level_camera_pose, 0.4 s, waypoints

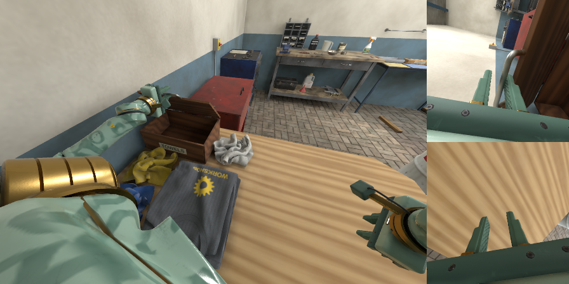R 364 374 114, 28 90 32, 61 -43 67, 30. L -194 246 594, 33 2 94, -1 100 -2, 22. Base. Head 42 42. Camera 1388, 0 67 74, 100 0 0
R591594279528590532561457567030 L451562398533502594499600498022 B500500500 E500500

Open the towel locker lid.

L455552410533501595499600499022
